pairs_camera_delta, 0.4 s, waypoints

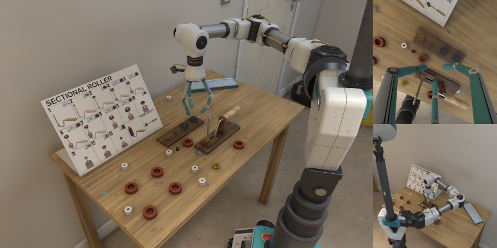R 31 -59 1145, 0 81 59, 68 -43 59, 50, tips 0 -31 199, 27 16 199, -27 16 199. Base. Camera 1555, 1 -80 -59

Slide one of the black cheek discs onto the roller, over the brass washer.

position x=-39 y=+37 z=+88 rotation rx=+0.4 ry=-0.7 rz=+0.1 grip=-1 thumb thumb_x=+0 thumb_y=+0 thumb_z=+0 index index_x=+0 index_y=+0 index_z=+0 middle middle_x=+1 middle_y=+0 middle_z=+0 | base forward=+0 left=+0 turn_left=+0.0
